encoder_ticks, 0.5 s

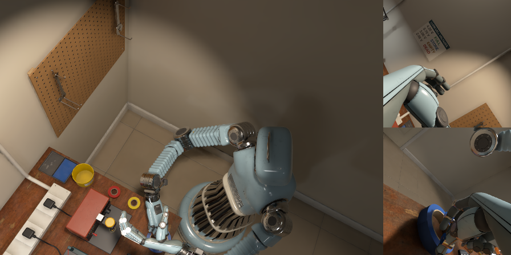R joints 33 29 -28 100 78 -67 -69, 471 35 46, 32 13 -94, -17 98 8, 33, tips 16 64 127, 25 114 127, 6 113 127, -9 63 71, -21 61 62. L joints 55 28 9 114 67 -70 93, 544 28 520, -17 -98 9, -98 18 6, 108, tips 16 -23 126, 25 -155 127, 7 -155 127, -11 -156 122, -28 -156 103. Torso joints 394. Camera 655 203 1637, -29 -34 -90, -93 32 18
2427,2380,1733,3182,2939,1289,1262,33,16,64,127,25,114,127,6,113,127,-9,63,71,-21,61,62,2676,2363,2150,3349,2809,1249,3107,108,16,-23,126,25,-155,127,7,-155,127,-11,-156,122,-28,-156,103,394

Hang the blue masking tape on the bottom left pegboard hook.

2409,2369,1722,3152,2935,1310,1222,34,16,63,126,26,113,128,6,114,127,-10,63,71,-20,61,62,2676,2363,2150,3349,2809,1250,3107,108,16,-23,126,25,-155,127,7,-155,127,-11,-156,122,-28,-156,103,394
